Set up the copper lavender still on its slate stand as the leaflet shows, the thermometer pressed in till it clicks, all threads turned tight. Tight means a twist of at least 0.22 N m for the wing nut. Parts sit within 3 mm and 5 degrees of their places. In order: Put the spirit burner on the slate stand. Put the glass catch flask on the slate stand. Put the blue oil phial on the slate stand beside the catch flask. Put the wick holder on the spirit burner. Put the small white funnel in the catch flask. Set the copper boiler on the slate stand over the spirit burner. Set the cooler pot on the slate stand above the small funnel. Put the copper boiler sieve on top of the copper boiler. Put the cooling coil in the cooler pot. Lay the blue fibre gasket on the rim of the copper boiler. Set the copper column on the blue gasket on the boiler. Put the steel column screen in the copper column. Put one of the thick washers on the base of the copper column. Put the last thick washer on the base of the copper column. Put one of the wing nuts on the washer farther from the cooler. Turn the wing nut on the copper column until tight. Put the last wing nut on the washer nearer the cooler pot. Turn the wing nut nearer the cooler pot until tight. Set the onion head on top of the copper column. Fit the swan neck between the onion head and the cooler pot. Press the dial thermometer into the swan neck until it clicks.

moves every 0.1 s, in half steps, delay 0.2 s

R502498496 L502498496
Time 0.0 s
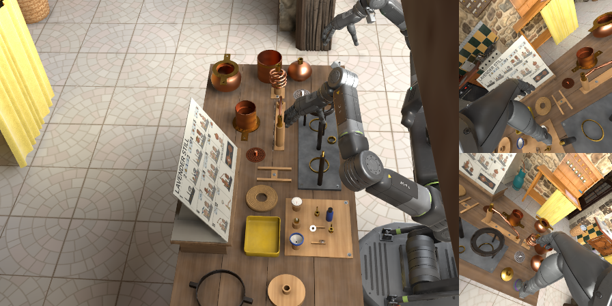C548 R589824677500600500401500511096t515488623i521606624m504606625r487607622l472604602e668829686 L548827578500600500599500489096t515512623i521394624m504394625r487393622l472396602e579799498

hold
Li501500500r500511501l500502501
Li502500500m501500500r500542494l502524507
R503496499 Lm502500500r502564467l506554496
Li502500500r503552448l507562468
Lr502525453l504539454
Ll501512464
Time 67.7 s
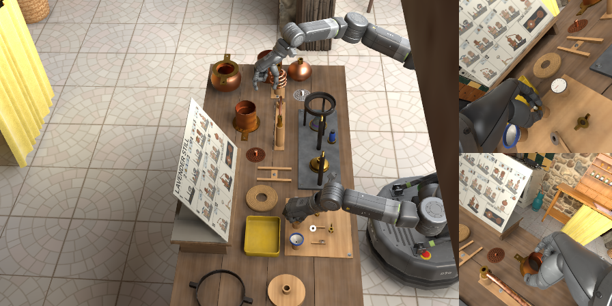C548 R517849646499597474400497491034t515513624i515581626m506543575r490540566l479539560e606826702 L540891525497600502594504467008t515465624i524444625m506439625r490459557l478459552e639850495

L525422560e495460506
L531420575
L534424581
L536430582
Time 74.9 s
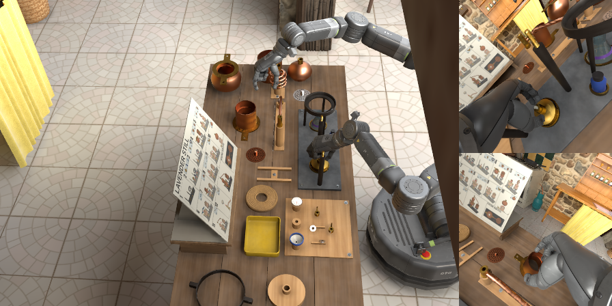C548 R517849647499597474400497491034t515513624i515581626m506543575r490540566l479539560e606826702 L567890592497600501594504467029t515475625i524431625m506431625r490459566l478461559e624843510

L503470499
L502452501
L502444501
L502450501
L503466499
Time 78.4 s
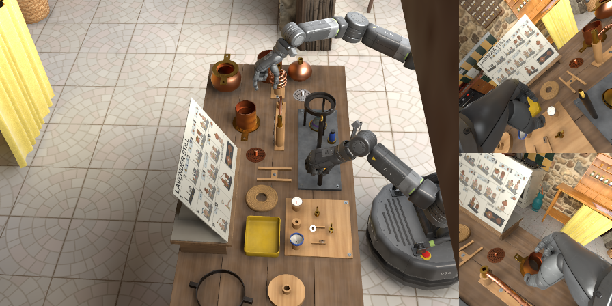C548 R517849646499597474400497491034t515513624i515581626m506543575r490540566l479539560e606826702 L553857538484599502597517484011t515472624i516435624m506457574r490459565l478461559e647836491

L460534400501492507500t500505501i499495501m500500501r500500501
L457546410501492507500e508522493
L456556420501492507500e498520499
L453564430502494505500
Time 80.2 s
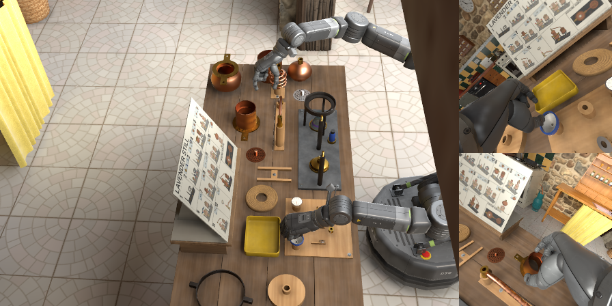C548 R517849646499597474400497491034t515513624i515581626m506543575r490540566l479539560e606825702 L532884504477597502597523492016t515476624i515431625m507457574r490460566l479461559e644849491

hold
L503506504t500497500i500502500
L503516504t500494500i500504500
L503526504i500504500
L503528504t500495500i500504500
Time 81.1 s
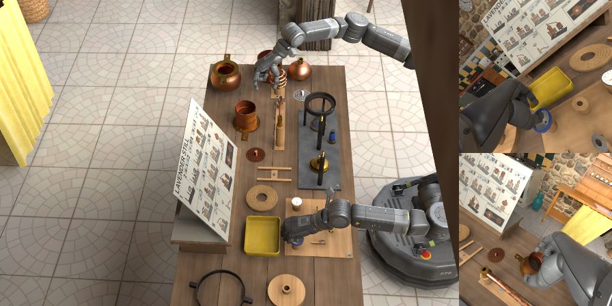C548 R517849646499597474400497491034t515513624i515581626m506543575r490540566l479539560e606825702 L532891504477597502597523492006t515468624i515437625m507457574r490460566l479461559e645852491

Lt500496500i500505500
Lt500496500i500505500
Lt500496500i501505500
Lt500495500i501505500
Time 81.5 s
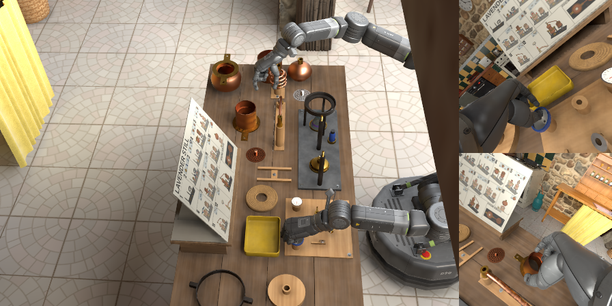C548 R517849646499597474400497491034t515513624i515581626m506543575r490540566l479539560e606825702 L532891504477597502597523492000t515463624i516443626m507457574r490460566l479461559e645852491

Lt500495500i501505500
Lt500497499i500503499
Lt501494497i501508497m500500498r500500498l500500499
Lt502489495i502511495m500500497r500500497l500500497
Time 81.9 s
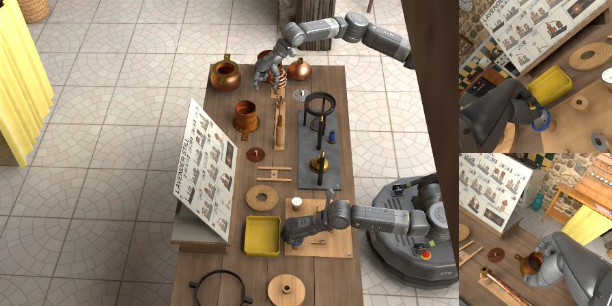C548 R517849646499597474400497491034t515513624i515581626m506543575r490540566l479539560e606825702 L532891504477597502597524492000t515461625i517446626m506457574r490460566l479461559e645852491

Lt502487495i502510496m500500497
Li501508496m500500497r500500497
Lt502487496i501507496m500500497r500500497l501499497
Lm500500497
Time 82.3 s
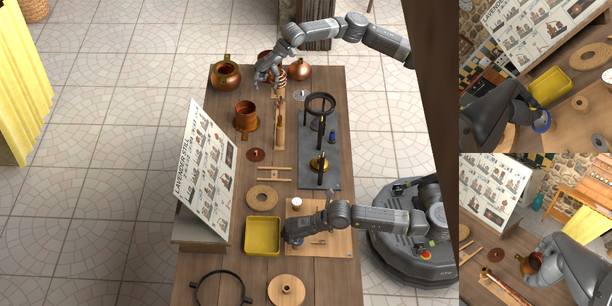C548 R517849646499597474400497492034t515513624i515581626m506543575r490540566l479539560e606826702 L532891504477597502597523492000t515462624i517449625m507456571r490460563l479461557e645852491

Lm500500497r500500497
Li502510496m500500497r500499497l500500498
L501496503
L501486503m500500497r500499497l500500498
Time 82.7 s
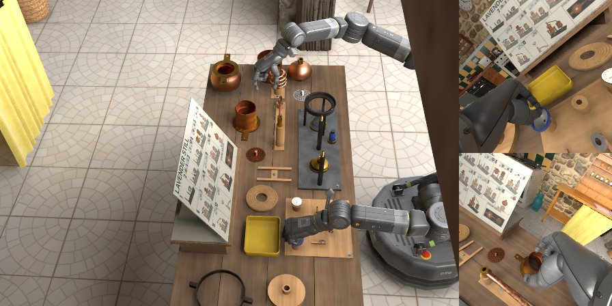C548 R517849646499597474400497491034t515513624i515581626m506543575r490540566l479539560e606826702 L532891504477597502597523492000t515460624i517446625m507456568r490460560l479460554e645852491

L501474503e496486503
L503458504
L507448508m500499498r500499499l500499499
L519438528
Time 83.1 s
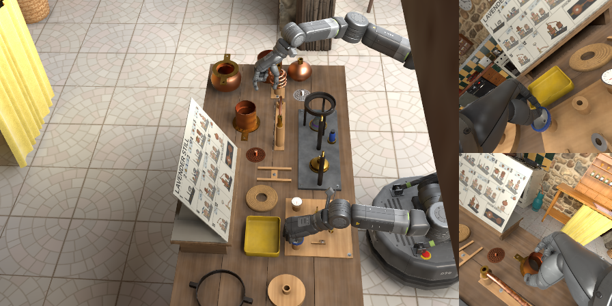C548 R517849646499597474400497491034t515513624i515581626m506543575r490540566l479539560e606825702 L532889504477597502597523492000t515460624i517447625m507456565r490459557l479460552e645850491

L531430548500502500500
L543428568500504500500
L553432580500504500500
L556440586500504500500e513474493
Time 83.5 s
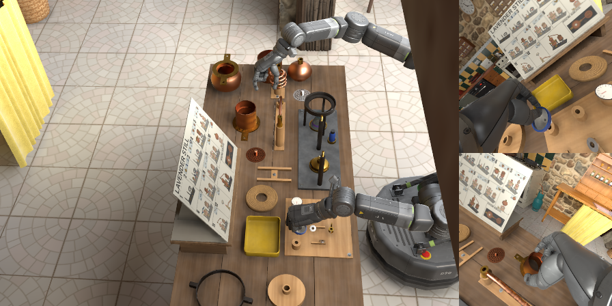C548 R517849646499597474400497491034t515513624i515581626m506543575r490540566l479539560e606825702 L538874513476597502597524491000t515460624i517447625m507455563r490458556l478459551e648846489

L556444586501506498500e505472498
L557448589501508498500
L558448592501508498500
L559454590501506498500
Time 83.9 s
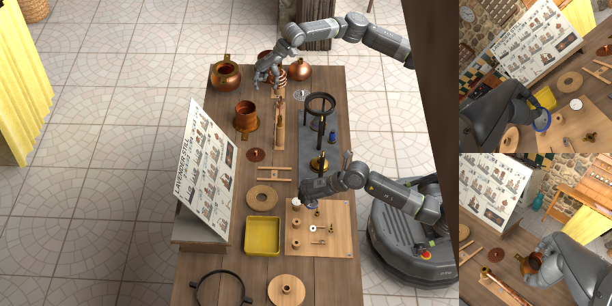C548 R517849646499597474400497491034t515513624i515581626m506543575r490540566l479539560e606825702 L549862531476597503596524487000t515460624i517447625m507455563r490458556l478459551e650840488

L557454593500506500500
L553456598500508500500e477472517
L550460599499508497500e469468524
L545462603499508497500e461468531
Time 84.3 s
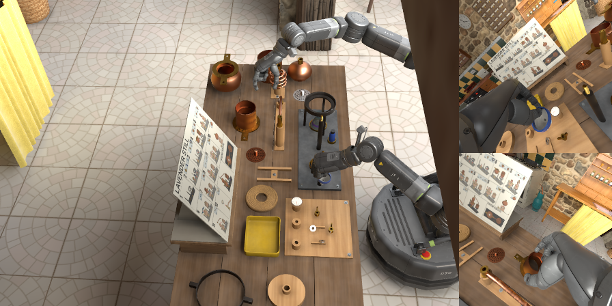C548 R517849646499597474400497491034t515513624i515581626m506543575r490540566l479539560e606825702 L560854548476597504596524484000t515460624i517447625m507455563r490458556l478459551e648836490

L540466605500508500500e458466537
L535470609500508500500
L530474611501508498500
L521478610501508498500t503490496r500499499l500499500
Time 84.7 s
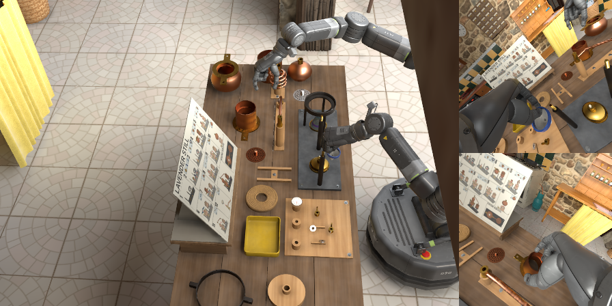C548 R517849646499597474400497491034t515513624i515581626m506543575r490540566l479539560e606826702 L569847573477597505595523478000t515460624i517447625m507455563r490458556l478459551e639829498

L515484614500508500500e443466574
L508490615500506500500e447466579
L502494616502506501500
L496498615502506501500
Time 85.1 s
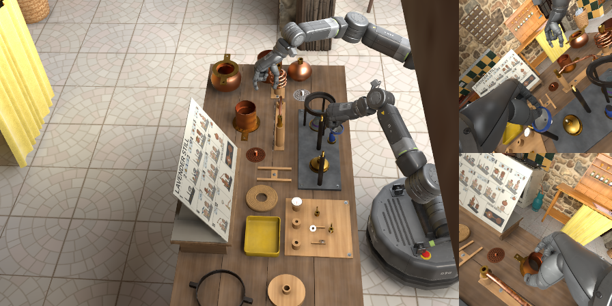C548 R517849646499597474400497491034t515513624i515581626m506543575r490540566l479539560e606826702 L572844596478597506594523473000t516460624i517447625m507455563r490457556l478458551e628821513

L491506613500506500500
L487510611500506500500
L487512611e468494596
L488520609502502501500e474498597
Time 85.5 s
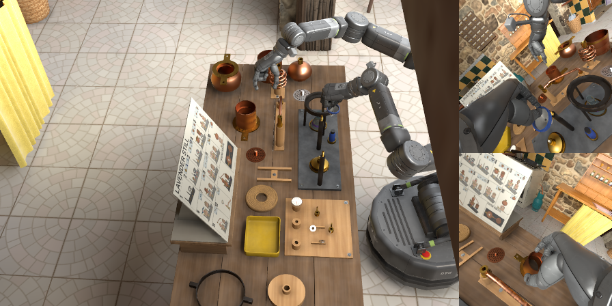C548 R517849647499597474400497492034t515513624i515581626m506543575r490540566l479539560e606826702 L570844618479597507592522469000t516460624i517447625m507455563r490457556l478458551e618819533

L487526606501502503500e477506599
L491536586e482516581
L493546564
L496554534
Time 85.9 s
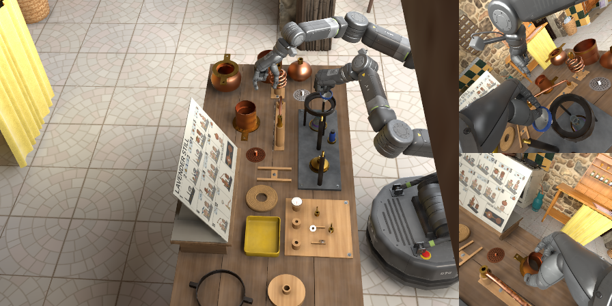C548 R517849647499596474400497492034t515513624i515581626m506543575r490540566l479539560e606825702 L567849641479597507592522467000t516460624i517447625m507455563r490457556l478458551e613819553

L499564511
L503566499
L502562496e492530494
L504546497
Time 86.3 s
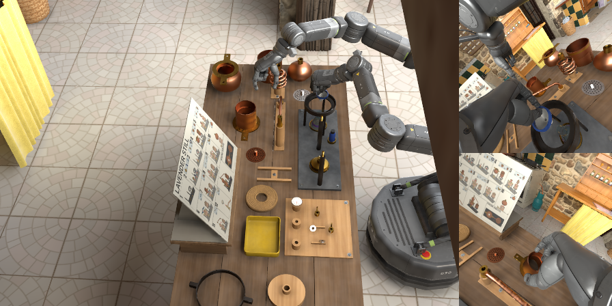C548 R517849647499596474400497492034t515513624i515581626m506543575r490540566l479539560e606825702 L566862647478597507592523468000t516460624i517447625m507455563r490457556l478458551e611826556

L503526499
L503510499
hold
hold
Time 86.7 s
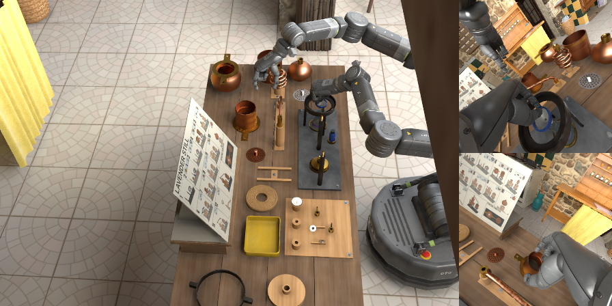C548 R517849647499596474400497491034t515513624i515581626m506543575r490540566l479539560e606825702 L566871647478597508592523468000t516460624i517447625m507455563r490457556l478458551e610829556

hold
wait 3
L503498495
hold
hold
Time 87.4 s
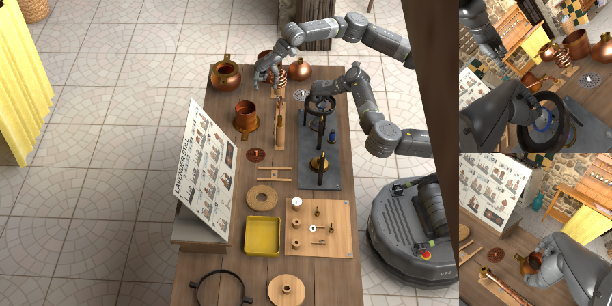C548 R517849647499596474400497492034t515513624i515581626m506543575r490540566l479539560e606825702 L566871647478597508592523468000t516460624i517447625m507455563r490457556l478458551e610829556

hold
L502498496
L503498495
L502500492
L502504492
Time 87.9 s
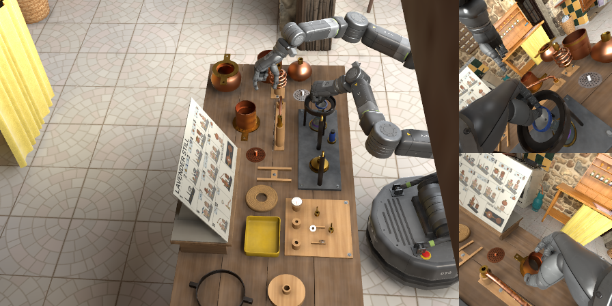C548 R517849647499596474400497491034t515513624i515581626m506543575r490540566l479539560e606825702 L566871646478597508592523468000t516460624i517447625m507455563r490457556l478458551e610829555

L503508495
L502508496
L501506498
L501506498
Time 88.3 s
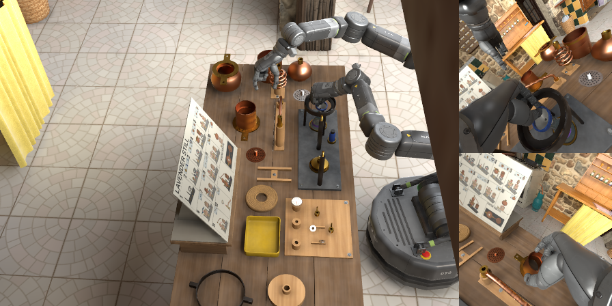C548 R517849647499596474400497491034t515513624i515581626m506543575r490540566l479539560e606825702 L566873646478597508592523468000t516460624i517447625m507455563r490457556l478458551e610830554

L502508501
L502508501
L501508498
L501508498
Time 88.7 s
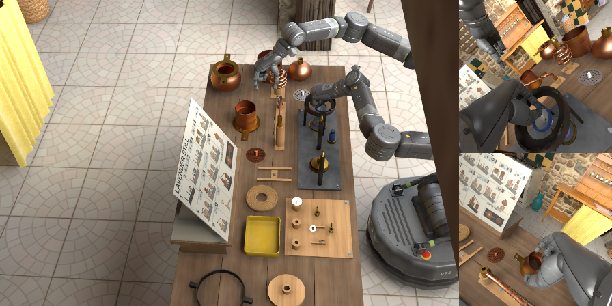C548 R517849647499596474400497491034t515513624i515581626m506543575r490540566l479539560e606825702 L566875646478597508592523467000t516460624i517447625m507455563r490457556l478458551e609832555

L501508498
L502508501
L501506503
L499504502
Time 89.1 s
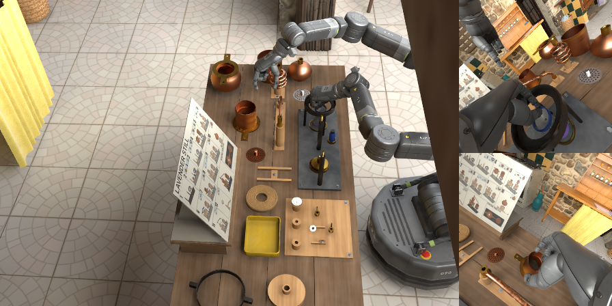C548 R517849647499596474400497491034t515513624i515581626m506543575r490540566l479539560e606825702 L566877646478597508592523468000t516460624i517447625m507455563r490457556l478458551e609833555

L500502500
hold
hold
Lt501495499i500506498
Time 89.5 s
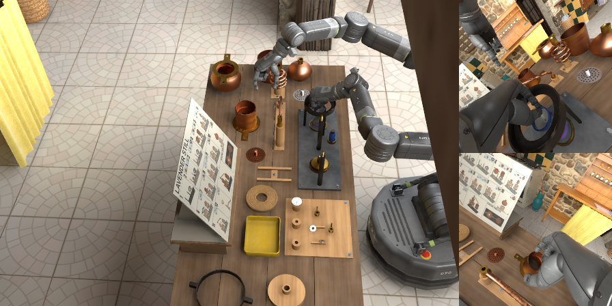C548 R517849647499596474400497491034t515513624i515581626m506543575r490540566l479539560e606825702 L565878646478597508592523468000t516460624i517447625m507455563r490457556l478458551e609834555

L501496498t500499500i500501500
L503494499t500501500i500499500
L503492499t500502500i500499500
Lt500502500i500498500
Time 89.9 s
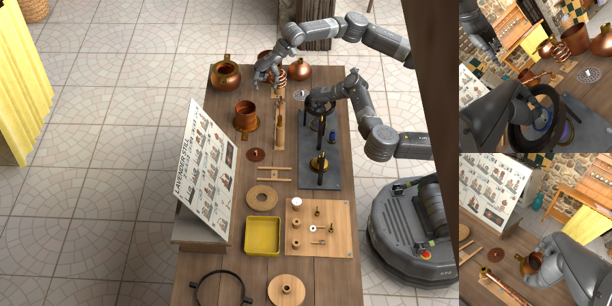C548 R517849647499596474400497492034t515513624i515581626m506543575r490540566l479539560e606826702 L565878646478597507592523468000t515461624i517446626m507455563r490457556l478458551e609834555

L502494496t501503500i500497500
L502494496t501503500i500496500
Lm500500501r500500501
Li499497500m500502503r500501502l500500502
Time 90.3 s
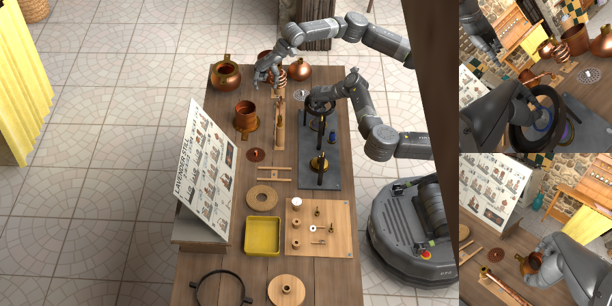C548 R517849647499596474400497491034t515513624i515581626m506543575r490540566l479539560e606825702 L565877646478597508592523468000t516464624i517444626m507455563r490457556l478458551e609833555

Lt499501500m500501507r500502506l501502505
Li499498500
Lr500501504
Li499497500m500500502
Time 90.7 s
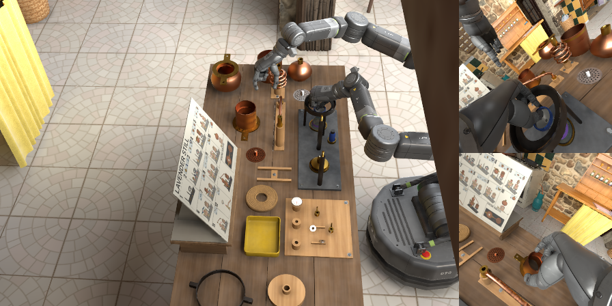C548 R517849647499596474400497491034t515513624i515581626m506543575r490540566l479539560e606825702 L566877646478597508592523467001t516466624i516442625m507457568r490459560l478459554e609833555

L501490498r500500501l500500501
L501478498
L501462498i499496501e504478500
L503450499i500499500m500500501r500500501l500500501e506472501
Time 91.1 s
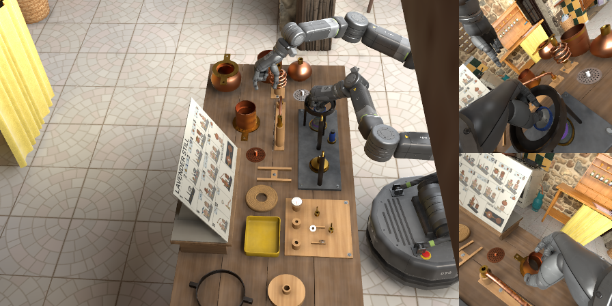C548 R517849647499596474400497492034t515513624i515581626m506543575r490540566l479539560e606826702 L566876646478597508592523467002t515466624i516441625m507457571r490459562l479460556e609832555

L502436496m500500502r500500502e508468497
L501428489501498498500t500501500i500501500l500500502e509466496
L495416475505492496500m499500502r500500502
L490406459509486491500
